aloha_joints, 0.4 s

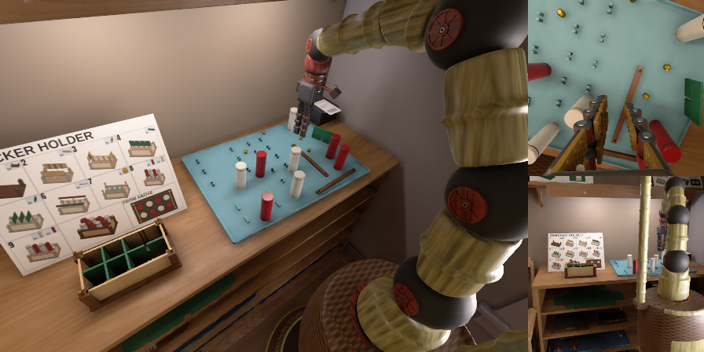R joints 13 12 24 81 1 63 -38, 617 -131 950, 0 1 -100, 41 -91 -1, 24. Torso joints 70. Base. Camera 58 383 1458, 58 -38 -72, -49 -87 7
[0.228, 0.204, 0.414, 1.416, 0.015, 1.105, -0.658, 0.18, 0.070, 0.000, 0.000, 0.000]

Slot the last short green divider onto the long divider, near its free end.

[0.375, 0.369, 0.379, 1.258, 0.001, 1.127, -0.856, 0.18, 0.070, 0.000, 0.000, 0.000]
